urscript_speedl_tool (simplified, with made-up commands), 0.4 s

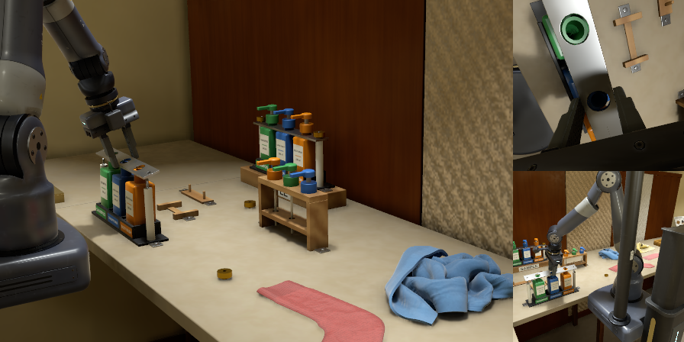R -299 392 1740, 24 96 14, 83 -28 49, 38. Base. Camera 549, -1 24 97, 100 3 0

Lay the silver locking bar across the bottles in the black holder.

speedl(in_tool([0.000, -0.005, 0.006, 0.59, 0.01, 0.00]), a=5)
rq_move(255)
set_base([0.000, 0.000, 0.000])
